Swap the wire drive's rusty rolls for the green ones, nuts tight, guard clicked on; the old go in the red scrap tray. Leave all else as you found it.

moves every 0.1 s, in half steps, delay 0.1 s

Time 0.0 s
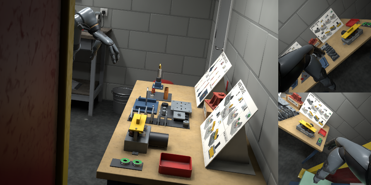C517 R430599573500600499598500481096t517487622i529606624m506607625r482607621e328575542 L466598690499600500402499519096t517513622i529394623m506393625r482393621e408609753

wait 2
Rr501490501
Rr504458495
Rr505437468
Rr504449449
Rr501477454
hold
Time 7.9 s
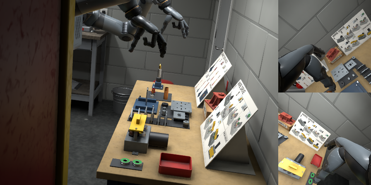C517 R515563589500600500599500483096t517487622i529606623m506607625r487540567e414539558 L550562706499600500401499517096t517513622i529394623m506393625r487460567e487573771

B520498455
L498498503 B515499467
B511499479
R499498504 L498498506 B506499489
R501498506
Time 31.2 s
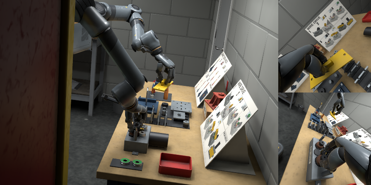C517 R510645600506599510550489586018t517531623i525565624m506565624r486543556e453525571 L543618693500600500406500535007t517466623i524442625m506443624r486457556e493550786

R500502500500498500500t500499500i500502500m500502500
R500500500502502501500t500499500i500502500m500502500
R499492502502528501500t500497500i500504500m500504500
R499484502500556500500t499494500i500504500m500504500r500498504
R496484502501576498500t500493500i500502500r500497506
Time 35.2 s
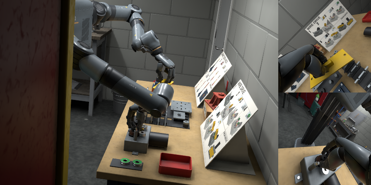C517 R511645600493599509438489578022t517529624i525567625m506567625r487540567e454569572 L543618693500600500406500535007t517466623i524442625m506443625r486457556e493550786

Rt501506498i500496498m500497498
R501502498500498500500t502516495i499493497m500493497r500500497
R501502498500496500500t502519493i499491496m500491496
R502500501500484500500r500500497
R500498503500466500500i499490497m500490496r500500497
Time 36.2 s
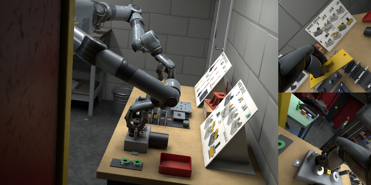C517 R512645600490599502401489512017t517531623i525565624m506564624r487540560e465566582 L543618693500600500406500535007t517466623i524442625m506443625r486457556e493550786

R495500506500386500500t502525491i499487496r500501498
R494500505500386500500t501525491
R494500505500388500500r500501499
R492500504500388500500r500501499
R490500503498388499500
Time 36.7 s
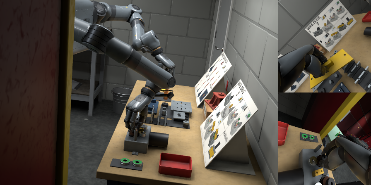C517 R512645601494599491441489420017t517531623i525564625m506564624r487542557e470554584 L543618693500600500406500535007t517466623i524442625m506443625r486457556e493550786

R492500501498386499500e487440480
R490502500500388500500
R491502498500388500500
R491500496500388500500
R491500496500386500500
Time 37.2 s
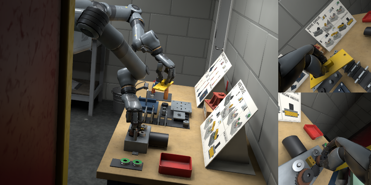C517 R511645601504599489530488405017t517531623i525564625m506564624r487542557e465539578 L543618693500600500406500535007t517466623i524442625m506443625r486457556e493550786

R494502495500386500500
R494502495502388501500
R494502495502392501500e400490439
R495502494502390501500e382520430
R496502492500388500500e416514456
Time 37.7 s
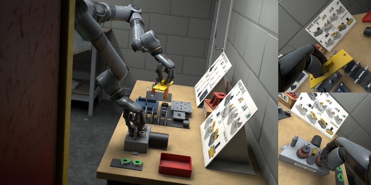C517 R510645601510599498599489487017t517531623i525564625m506564624r487542557e448529566 L543619693500600500406500535007t517466623i524442625m506443625r486457556e493550786

R498502493501386498500e485490496
R499502494503388500500
R501502496503398500500t501523491i499485495m500487495r500501500e578474547
R502502497502418501500e580484551
R501500498502446501500
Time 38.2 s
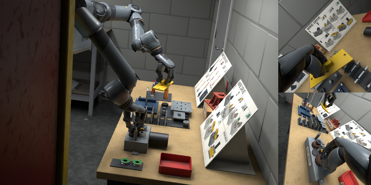C517 R509645600508599508565489575016t517532623i525565625m506565625r486543557e447525566 L543618693500600500406500535007t517466623i524442625m506443625r486457556e493550786

R500500500502476501500
hold
hold
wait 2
R500502500500498500500t501518494i499490497m500491496
R500502500500496500500t500506498i500497499m500497499
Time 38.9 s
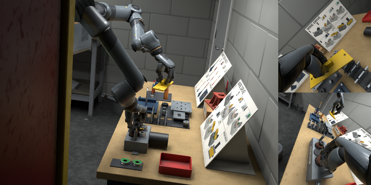C517 R509645600506599510552489585016t516531623i525564625m506564625r486543557e453525571 L543618693500600500406500535007t517466623i524442625m506443625r486457556e493550786

R500500500500496500500t500499500i500501500m500501500
Rt500499500i500501500m500501500
R500502500500496500500t500499500i500502500m500502500
R500500500500502500500t500498500i500502500m500502500
R500492500500528500500t500494500i501506500m500506500r500499501
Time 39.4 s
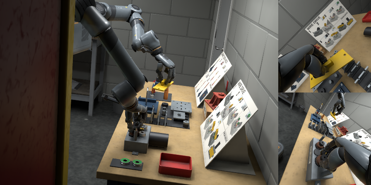C517 R510645600506599510549489586021t517529623i525567625m506566625r486543557e454525571 L543618693500600500406500535007t517466623i524442625m506443625r486457556e493550786

R497484500500556500500t500493500i500504500m500505500r500499505
R496484502501574498500t500495500m500503500r500497507
R495490504501580498500t500498500r500498507
R495496504502580501500r500499505
R496498499500576503500e415570453
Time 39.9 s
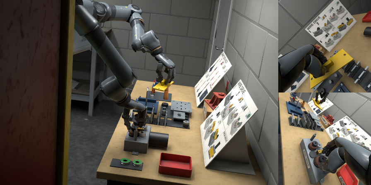C517 R510642601510599506585488551033t517522623i526571625m506572625r487540564e441525564 L543618693500600500406500535007t517466623i524442625m506443625r486457556e493550786

R498498496499574502500e445566470 Lt507462480m500520488
R501498498498578499500r500500501
R503498502500594497500
R504500505500608497500e559554515
R505498506498612499500e593546530
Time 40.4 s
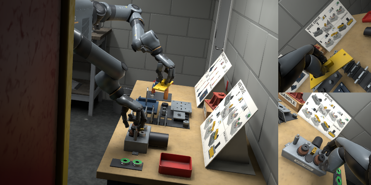C517 R509642600510600498597490479033t516522623i526571625m506572625r487540567e431541557 L543618693500600500406500535007t517466623i524442625m506443624r486457556e493549786

R505498506498612499500
R506500505497614500500
R504502505497614500500
R502506501499614502500m500501500
R504504501500612500500e565534560
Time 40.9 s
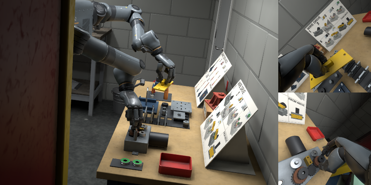C517 R510641601504599489530489405033t516522623i526571625m506571624r487540567e453555567 L543618693500600500406500535007t517466623i524442625m506443624r486457556e493550786

R504504501500612503500e567500561
R508500503499612502500e562484560
R509498502499614502500e548482549
R508498499500614500500e532490537
R506500495500614497500
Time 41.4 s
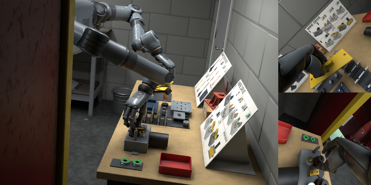C517 R510642601491599491433488426033t516522623i526571625m506571624r487540567e468557582 L543619693500600500406500535007t517466623i524442625m506443624r486457556e493550786

R505500494500612497500
R502502491500614500500
R503502492500612500500
R502508494501612498500
R499512494501608498500
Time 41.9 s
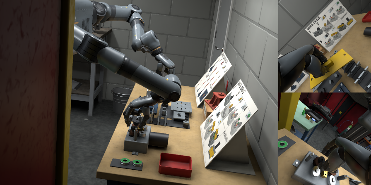C517 R511641600488599501401488511033t516522623i526571625m506571624r487540567e465564581 L543618693500600500406500535007t517466623i524442625m506443624r486457556e493550786

R499514494500590500500
R499516494500564500500
R501510498501534498500
hold
R502502501
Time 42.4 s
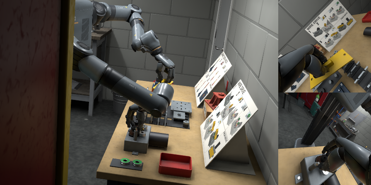C517 R511645599493599509439488578033t516522623i526571625m506571624r487540567e454570572 L543618692500600500406500535007t517466623i524442625m506443624r486457556e493550786

hold
hold
R498500499500498500500t500501500i500499500
Rt500505500i500495500m500496500
R502500501500496500500
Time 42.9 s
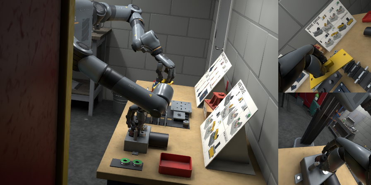C517 R511645600493599509439488578032t516522623i526571625m506571624r487540567e454570572 L543618693500600500406500535007t517466623i524442625m506443624r486457556e493550786

Rt500504500i500495500m500496500
R500500500498496499500t500504500i499495500m500496500
Ri500499500m500496500
R498500499500498500500t500503500m500498500
R500500500500494500500t500501500m500501500
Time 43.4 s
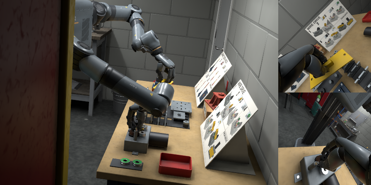C517 R511645600493599509436489576021t517528623i525566625m506566624r487540567e454570572 L543618693500600500406500535007t517466623i524442625m506443624r486457556e493550786

R500500500500478500500t501508498i499493498m500496498r500500499
R502500501500456500500t502517495i499488497m500491497r500500497
R502500504500426500500t503524491i499485495m500487495
R501500506500402500500r500500497
R501500506498390499500t503524491r500500497
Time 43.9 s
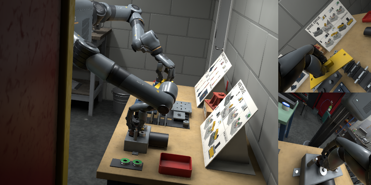C517 R511645600491599507420489559017t517531623i525565625m506565624r487540565e461568578 L543618693500600500406500535007t517466623i524442625m506443624r486457556e493550786

R498500506498386499500i499486496r500500497
R497500508499388502500r500500497e530458523
R495500506499388502500r500500497
R494502505500386500500 Lt505462480m500519489
R494502505500388500500t502524491r500501498
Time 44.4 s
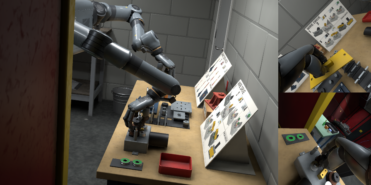C517 R512645600490599495412489453017t517531623i525564625m506564624r487540560e470558585 L543619693500600500406500535007t517466623i524442625m506443624r486457556e493550786

R492502504498388499500
R490502503500386500500
R489502502500386500500r500501499
R490502500500388500500
R491502498500388500500
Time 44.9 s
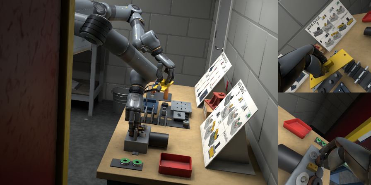C517 R511645601500599489497489401016t517531623i525564625m506564624r487541558e468544580 L543618693500600500406500535007t517466623i524442625m506443624r486457556e493550786

R490502497500386500500
R491502496500386500500e446442462
R494502495500388500500
R494502495500394500500e424468452
R494502495502398501500e397502437
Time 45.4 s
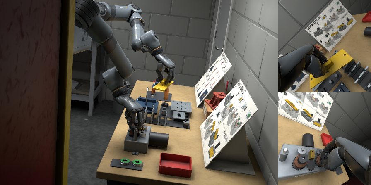C517 R510644601510599494584488448016t517531623i525564625m506563624r487542557e455530571 L543618693500600500406500535007t517466623i524442625m506443624r486457556e493549786

R495502494502396501500e392520440
R496502492500392500500e433508469
R498502493501388498500
R501500496503386500500e555464534
R501496496502402501500e580466551
